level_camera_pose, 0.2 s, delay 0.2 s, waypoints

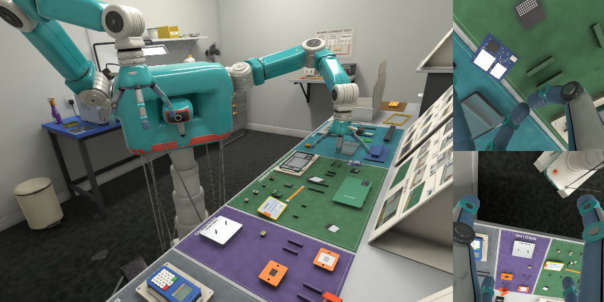R -220 160 637, 0 100 0, 94 0 34, 126, tips 0 -73 123, 72 0 123, 0 72 123, -72 0 123. L 386 408 890, 0 100 -1, -45 -1 -89, 2, tips 0 8 111, 96 0 108, 0 -8 112, -96 0 109. Base. Camera 447, -3 39 92, 100 7 0
R445540409500600500594500534126t500500500i500500500m500500500r500500500 L596602472500600499455499411002t500500500i500500500m500500500r500500500 B500500500

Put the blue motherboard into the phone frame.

L608605468500600497463497407048t500522500m500477500
